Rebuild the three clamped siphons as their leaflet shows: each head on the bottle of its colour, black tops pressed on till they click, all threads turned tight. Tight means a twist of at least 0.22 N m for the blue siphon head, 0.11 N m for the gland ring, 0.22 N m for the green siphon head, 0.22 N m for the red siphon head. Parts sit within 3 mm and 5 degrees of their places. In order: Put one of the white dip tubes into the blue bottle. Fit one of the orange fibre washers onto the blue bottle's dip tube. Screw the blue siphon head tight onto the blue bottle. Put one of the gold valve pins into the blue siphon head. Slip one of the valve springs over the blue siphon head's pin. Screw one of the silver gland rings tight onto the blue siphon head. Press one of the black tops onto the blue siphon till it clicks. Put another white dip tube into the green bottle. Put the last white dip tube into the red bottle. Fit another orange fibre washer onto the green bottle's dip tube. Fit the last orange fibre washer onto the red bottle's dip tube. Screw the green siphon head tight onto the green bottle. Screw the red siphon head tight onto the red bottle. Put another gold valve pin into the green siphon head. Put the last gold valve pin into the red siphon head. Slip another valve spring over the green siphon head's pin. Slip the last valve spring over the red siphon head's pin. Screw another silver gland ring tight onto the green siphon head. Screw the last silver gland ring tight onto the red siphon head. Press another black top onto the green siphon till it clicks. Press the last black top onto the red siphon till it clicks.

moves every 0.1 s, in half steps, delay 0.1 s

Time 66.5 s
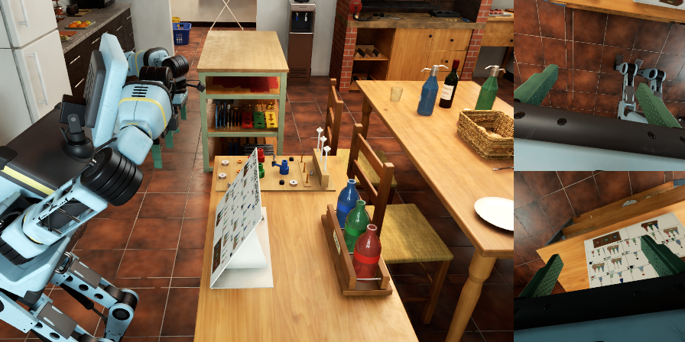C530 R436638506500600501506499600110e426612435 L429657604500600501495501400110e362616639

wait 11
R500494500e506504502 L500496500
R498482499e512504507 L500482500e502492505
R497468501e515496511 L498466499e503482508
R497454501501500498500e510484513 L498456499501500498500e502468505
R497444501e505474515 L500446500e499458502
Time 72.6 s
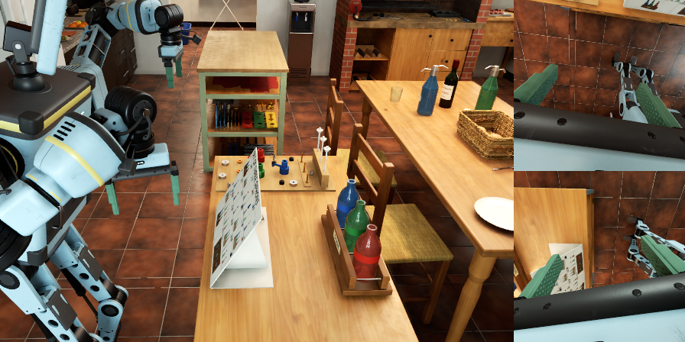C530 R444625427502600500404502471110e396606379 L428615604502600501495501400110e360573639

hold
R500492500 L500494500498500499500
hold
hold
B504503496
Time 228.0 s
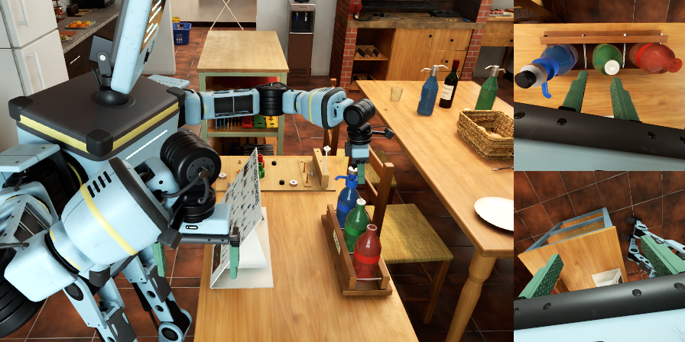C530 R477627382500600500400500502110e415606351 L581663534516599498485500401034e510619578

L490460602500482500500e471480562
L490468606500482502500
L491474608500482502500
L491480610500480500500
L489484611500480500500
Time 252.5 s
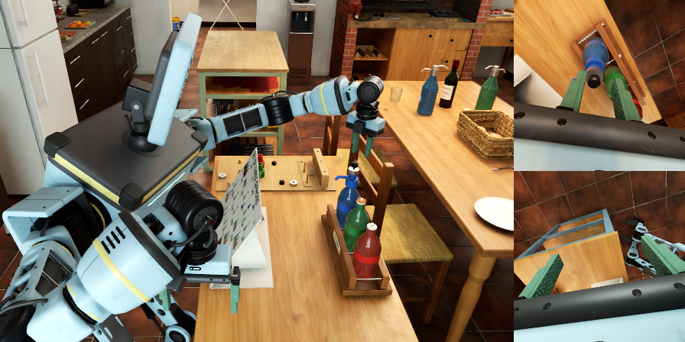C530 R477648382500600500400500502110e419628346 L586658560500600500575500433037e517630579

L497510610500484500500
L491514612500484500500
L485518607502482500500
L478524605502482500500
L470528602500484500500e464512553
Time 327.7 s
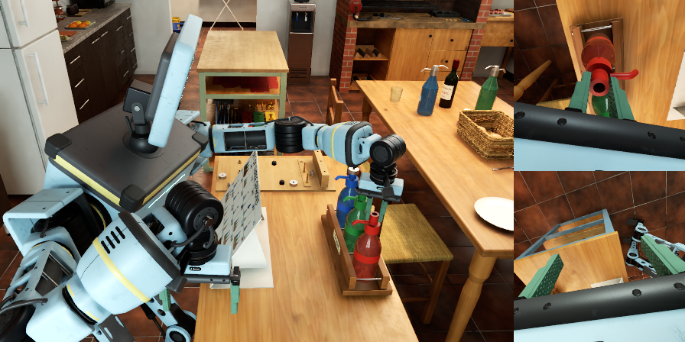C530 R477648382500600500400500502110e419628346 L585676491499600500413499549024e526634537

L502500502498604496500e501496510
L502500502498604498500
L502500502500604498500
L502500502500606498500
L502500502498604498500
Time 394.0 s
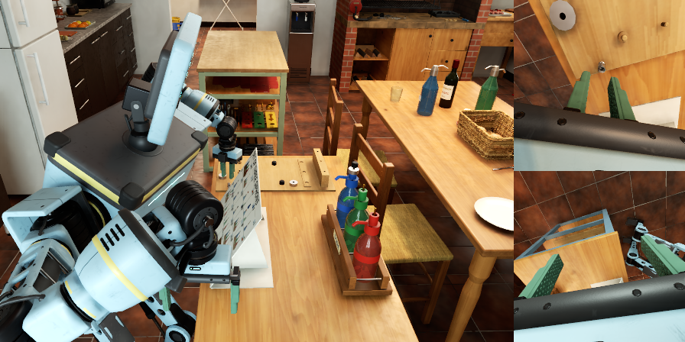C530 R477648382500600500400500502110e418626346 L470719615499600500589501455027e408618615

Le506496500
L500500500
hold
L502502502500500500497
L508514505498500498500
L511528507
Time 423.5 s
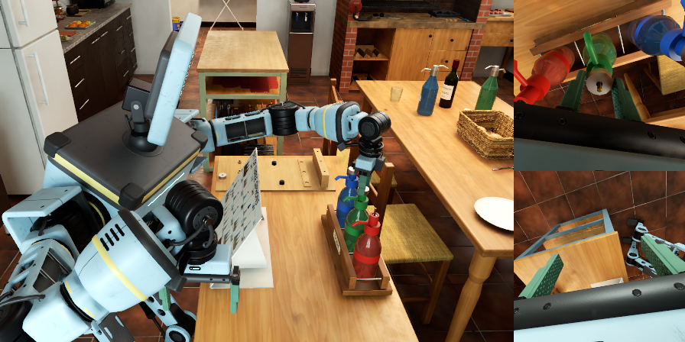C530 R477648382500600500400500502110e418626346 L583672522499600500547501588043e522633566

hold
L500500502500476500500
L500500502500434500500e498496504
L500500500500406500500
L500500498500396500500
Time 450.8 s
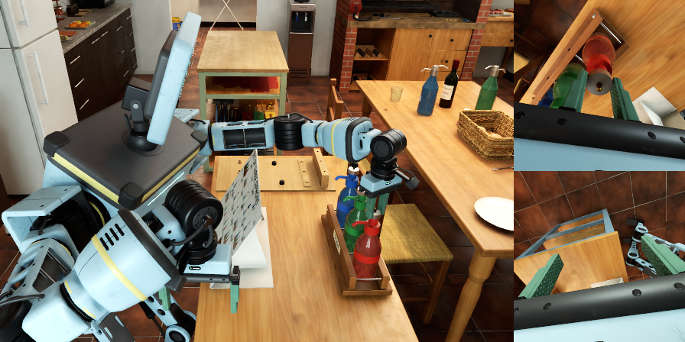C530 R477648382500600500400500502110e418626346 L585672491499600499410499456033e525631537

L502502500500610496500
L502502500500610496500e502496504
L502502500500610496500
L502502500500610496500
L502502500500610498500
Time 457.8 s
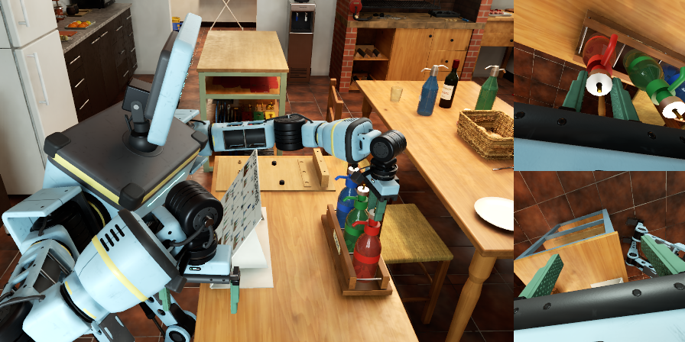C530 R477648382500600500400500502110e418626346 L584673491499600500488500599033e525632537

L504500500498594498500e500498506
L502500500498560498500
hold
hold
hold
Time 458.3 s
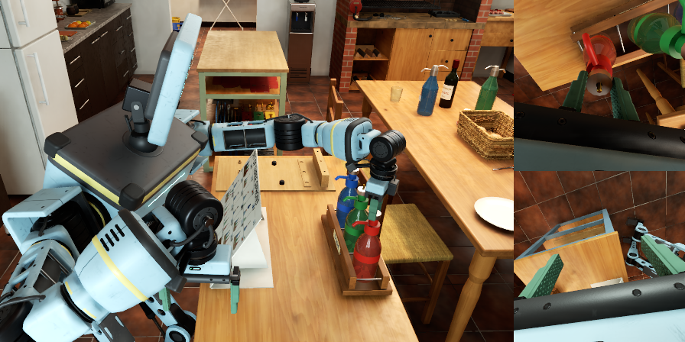C530 R477648382500600500400500502110e418626346 L584673491500600500551500586033e525632538

L502500500500500500510
hold
L502500498
hold
L500498500498476500500
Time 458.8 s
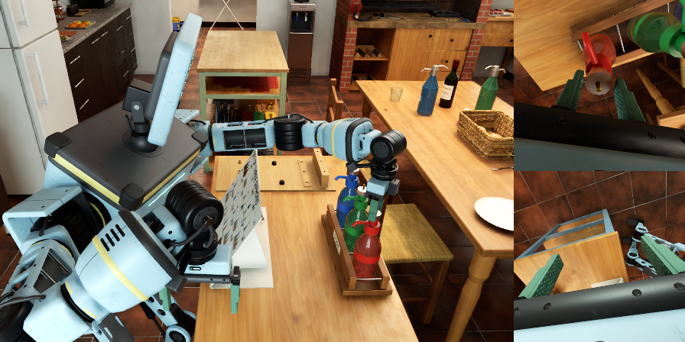C530 R477648382500600500400500502110e418626346 L585673491500600500551500586043e525632537

L500500500500434500500
L500500500500406500500
L500500498500398500500e498496500
L500500500500396500500
L500500500498396500500
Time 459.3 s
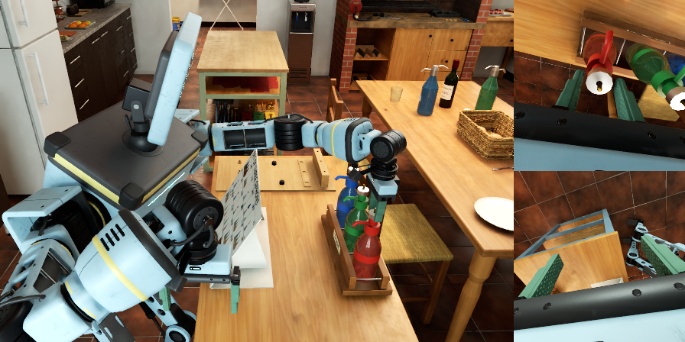C530 R477648382500600500400500502110e418626346 L585672491500600500473500596043e525631537

L498502500498394502500
L500500500500394502500e498496498
L500500500500396502500
L500500500500396500500
L500500500500396500500
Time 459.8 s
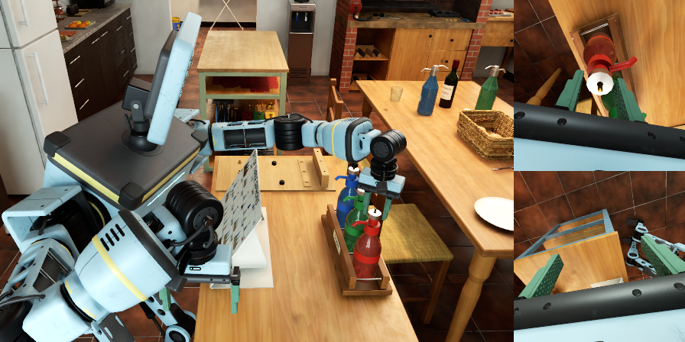C530 R477648382500600500400500502110e418626346 L585672491500600500408500539043e525631537

L500500500500396500500
L500500500500396502500e498496498
L500500500498396502500
L500500500498396500500
L500500500500394500500
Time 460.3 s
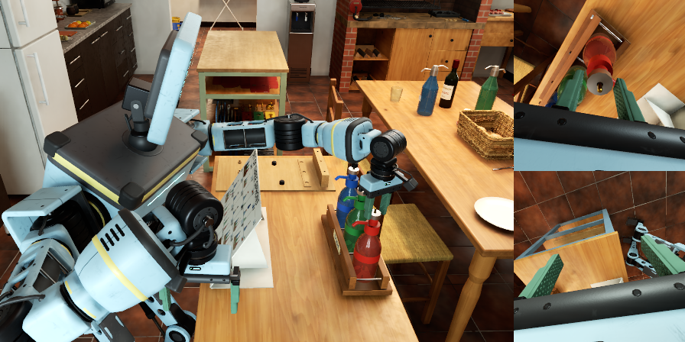C530 R477648382500600500400500502110e418626346 L585672491500600500416500446043e525632537

L500500500500396502500e498496500
L500500500500398502500
L500500500500396500500
L500498500500396500500
L500500502498396500500
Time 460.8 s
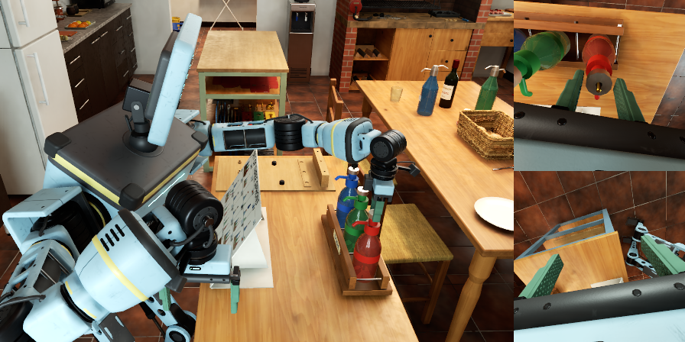C530 R477648382500600500400500502110e418626346 L585673491500600500499500400043e525632537

L500500500498396500500e500496504
L500502500500396502500
L500500500500396502500
L498502500500420500500
L500500500500460500500
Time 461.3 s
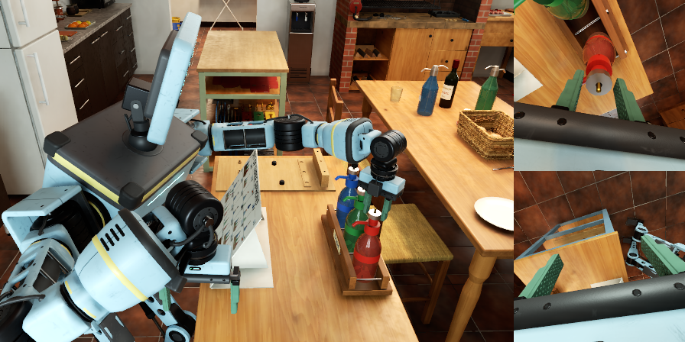C530 R477648382500600500400500502110e418626346 L585673491500600500581500442043e525632537

L500500500
hold
L500500500500502498460
L500500500500500498460
L500500500500500500465
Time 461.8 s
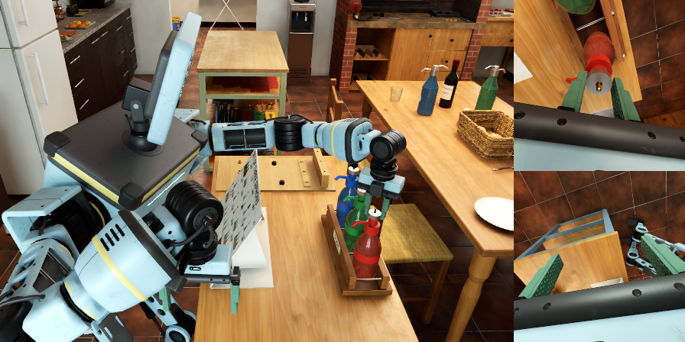C530 R477648382500600500400500502110e418626346 L585673491500600500586500450034e525632537

hold
L500500500500524500500
L500500500500566500500
L500500500500594500500e500494502
L500500500500602500500
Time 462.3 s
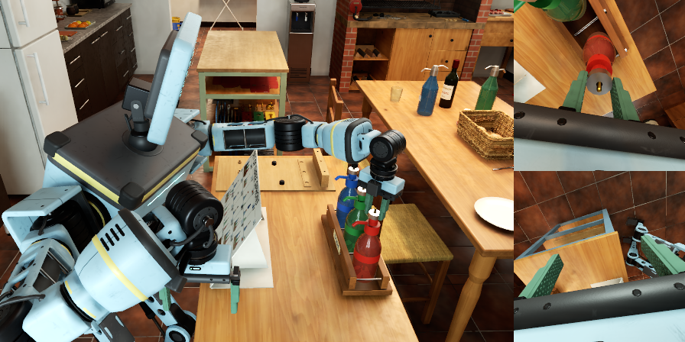C530 R477648382500600500400500502110e418626346 L585673491500600500566500425033e525632537

L500500500500604500500
L502500500500604500500
L500500500500604498500
L500500500500604498500e500496504
L500500500500606500500
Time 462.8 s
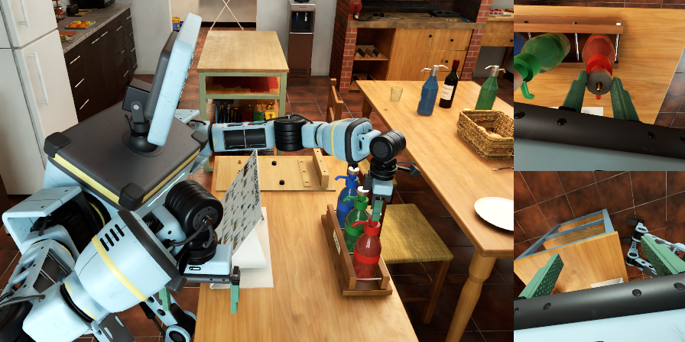C530 R477648382500600500400500502110e418626346 L585673491500600500465500406033e525632538

L500500500500604498500
L502500500502604498500
L502500500502604498500e498496500
L502500500500604498500
L502500500500602498500
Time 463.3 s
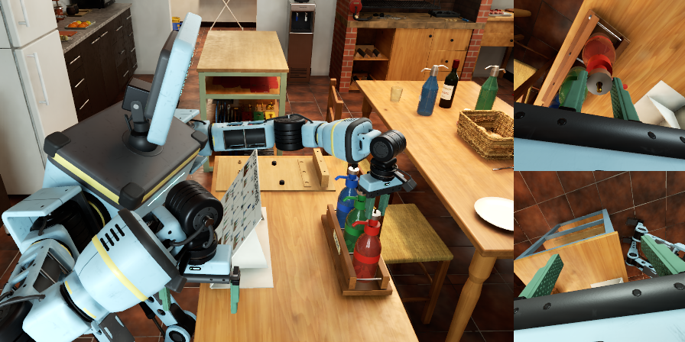C530 R477648382500600500400500502110e418626346 L585673491499600499405499468033e525632537

L502500500500604498500
L502500500500606498500
L502500500500604496500e502494504
L502500500500602496500
L502500500500604498500
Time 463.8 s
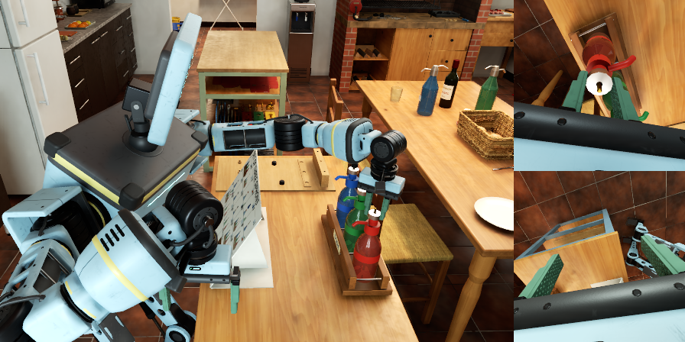C530 R477648382500600500400500502110e418626346 L585673491499600500421499561033e525632537

L502500500500604498500
L502500500498602498500
L502500500498604498500e500496506
L502500500498604498500
L502500500498606498500
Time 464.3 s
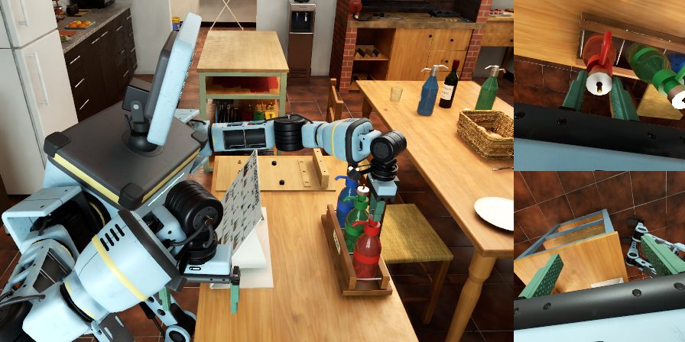C530 R477648382500600500400500502110e418626346 L585673491499600500506500600033e525632537

L502500500498582498500
L502500500498538498500
hold
L502500500500500500500
L502500500500500500500
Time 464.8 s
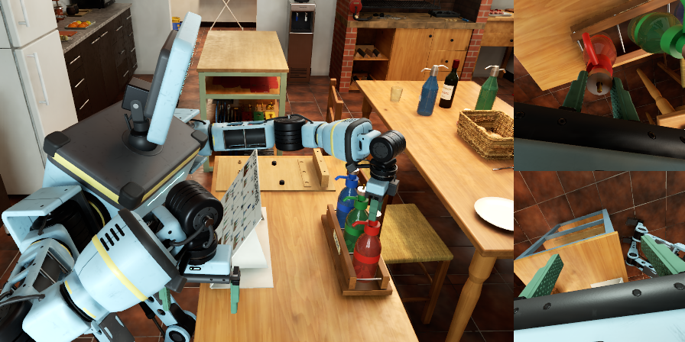C530 R477648382500600500400500502110e418626346 L585673491500600500550500586033e525632537

hold
hold
L502500500500500500510
hold
hold
hold
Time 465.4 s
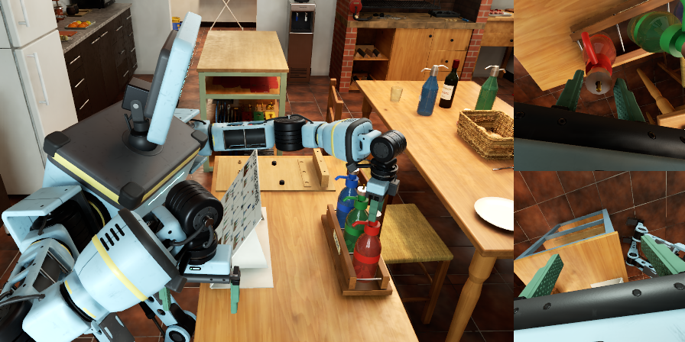C530 R477648382500600500400500502110e418626346 L585673491500600500551500586043e525632537

L498500500500476500500
L498500500500434500500e500496504
L500500500500406500500
L500498500498398500500
L500500500498394500500
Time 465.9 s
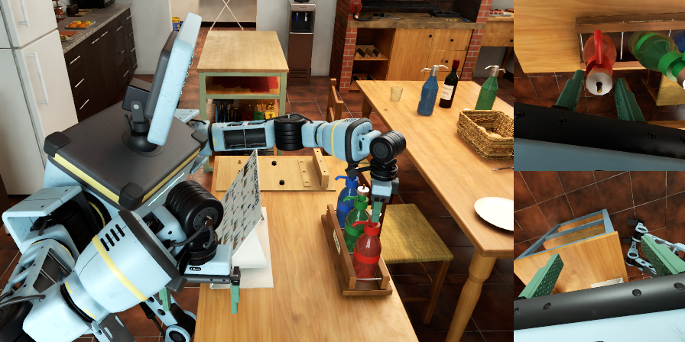C530 R477648382500600500400500502110e418626346 L585673491500600500501500600043e525632538

L500502500500396502500e498496498
L500500500500396502500
L500498500500396500500
L500500500500394500500
L500500500500398500500
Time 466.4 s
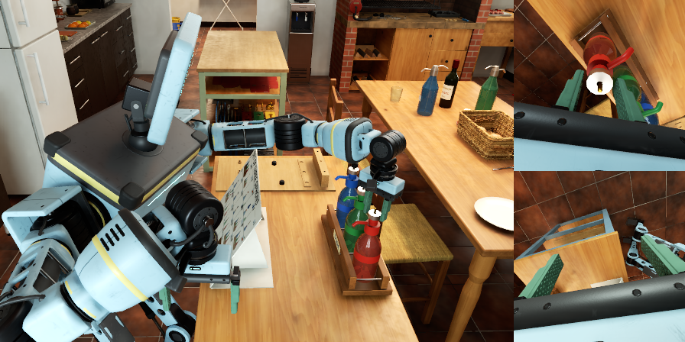C530 R477648382500600500400500502110e418626346 L585673491500600500423500564043e525632537

L500500500498396502500e500496500
L500502500498396502500
L500500500500396500500
L500500500500396500500
L500500500500394502500
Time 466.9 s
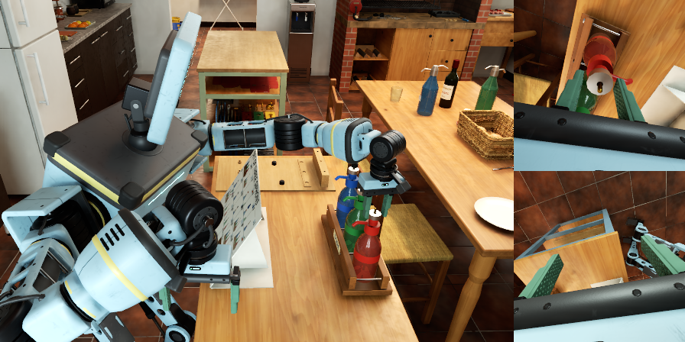C530 R477648382500600500400500502110e418626346 L585673491500600500404500473043e525632537

L500500502500396502500e500496498
L500500500500396500500
L500498500498396500500
L500498500498396500500
L500500500500396500500e498496502
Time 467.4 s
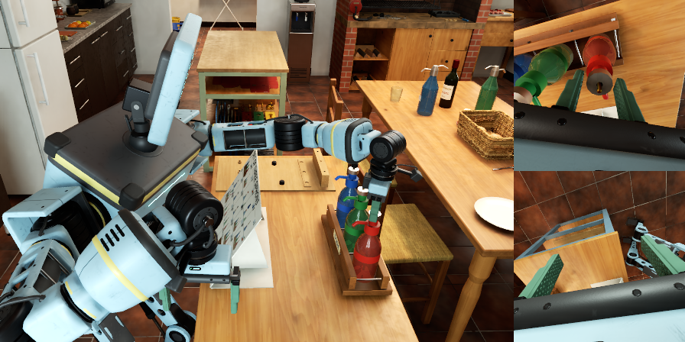C530 R477648382500600500400500502110e418626346 L585673491500600500470500405043e525632537

L500502500500396502500
L500500498498396502500
L500502500500396500500
L500500500500396500500e498498504
L500500500500418500500
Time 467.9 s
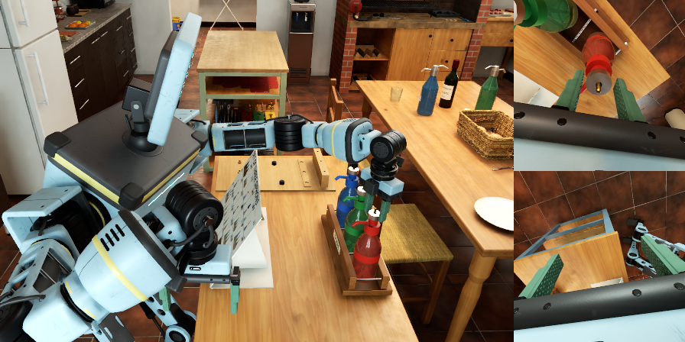C530 R477648382500600500400500502110e418626346 L585673491500600500562500422043e525632537

L500498500500460500500
hold
hold
L500500500498500500460
L500500500498500500460
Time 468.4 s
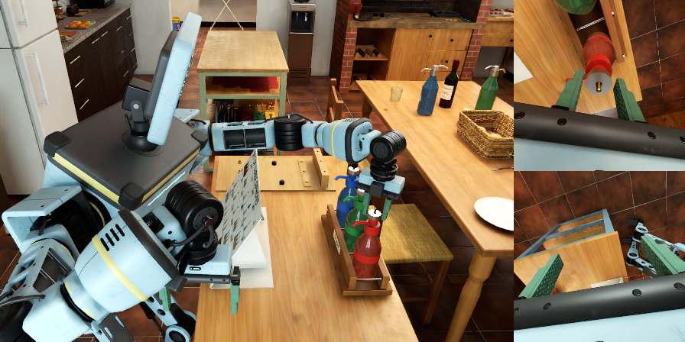C530 R477648382500600500400500502110e418626346 L585673491500600500586500449043e525632537

L500500500500500500460
hold
L500500500500524500500
L500502500500568500500
L500502500502598500500
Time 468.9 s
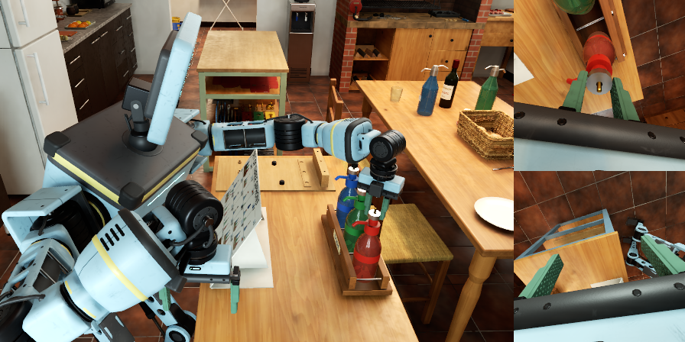C530 R477648382500600500400500502110e418626346 L585673491500600500583500444033e525632538

L500502500502608498500e500496502
L500502500500608498500
L500502500500608500500
L500500500502608500500
L500500500502608498500
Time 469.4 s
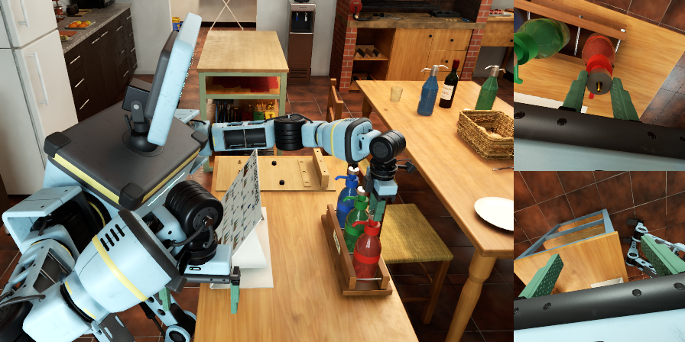C530 R477648382500600500400500502110e418626346 L585673491500600500490500400033e525632537

L500500500500608498500e502496500
L500500500502608500500
L500500500502608498500
L500500500500608498500
L500500500502608498500e500496500
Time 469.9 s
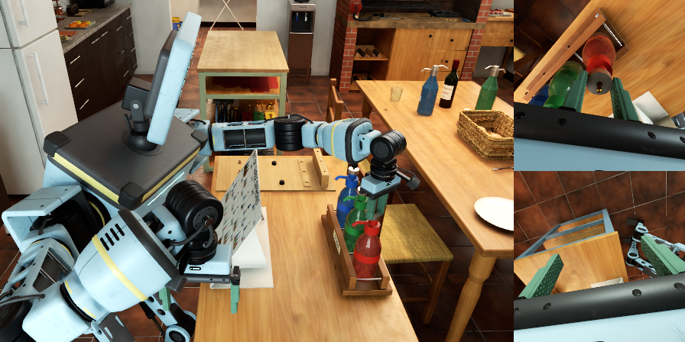C530 R477648382500600500400500502110e418626346 L585673491499600499410499457033e525632537

L502500500502608498500
L502500500500608498500
L502500500500608498500
L502500500500608496500e502496504
L502500500500608496500
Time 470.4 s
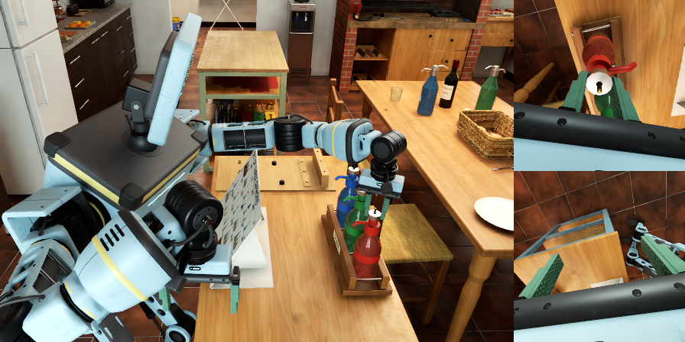C530 R477648382500600500400500502110e418626346 L585673491499600500411499545033e525632537

L502500500500608498500
L502500500498608498500
L502500500498592498500e499496508
L502500500500568498500
L502500500498540498500
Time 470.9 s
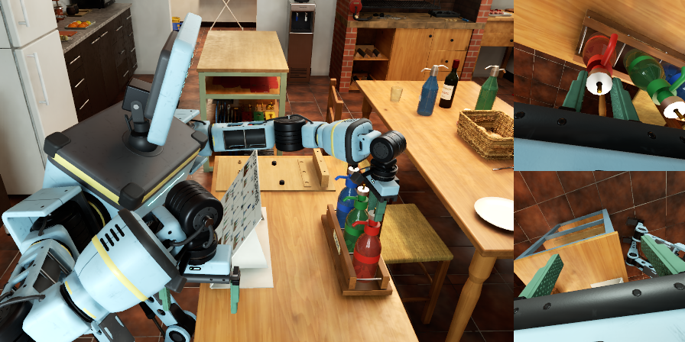C530 R477648382500600500400500502110e418626346 L585673491499600500486500599033e525632537

L502500500498518500500
hold
hold
L502500500500502498511
hold
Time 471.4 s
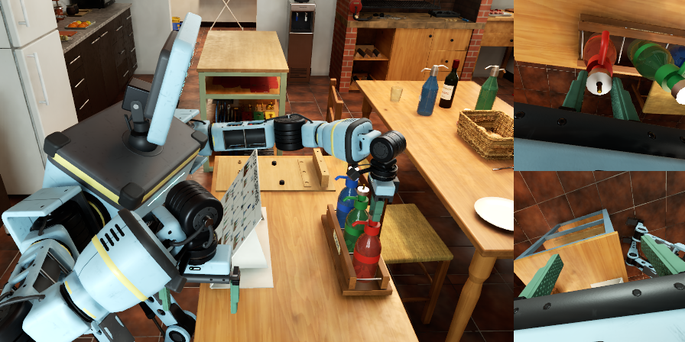C530 R477648382500600500400500502110e418626346 L585673491500600500504500600033e525632537

hold
hold
hold
hold
L500474502
L498450506500498500500
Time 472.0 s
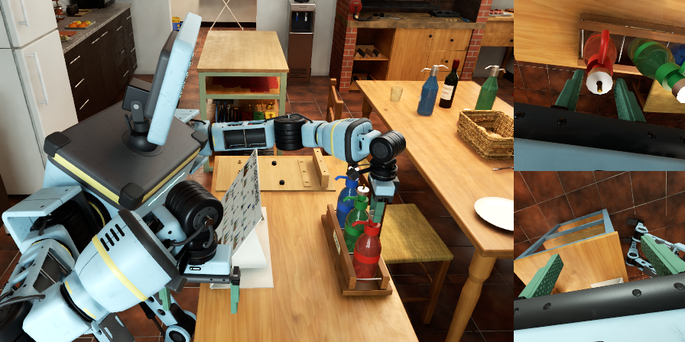C530 R477648382500600500400500502110e418626346 L585671491500600500505500600044e525631537

L488442527500492500500
L477454556500486502489
L471470586500480500500
L466488600500476500500e489502617
L462500605500474502500e481504617
